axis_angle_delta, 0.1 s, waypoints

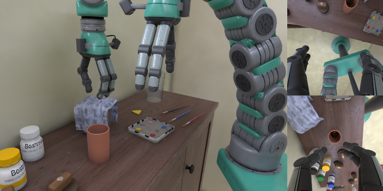R 587 -128 1135, 0 0 -100, -76 65 0, 40, tips 0 -29 145, 12 28 147, -12 28 147. L 436 12 1218, 0 0 -100, -40 -92 0, 126, tips 0 75 145, 12 -74 147, -12 -74 147. Camera 488 391 1302, -5 -94 -33, -100 4 4

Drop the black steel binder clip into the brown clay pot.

done
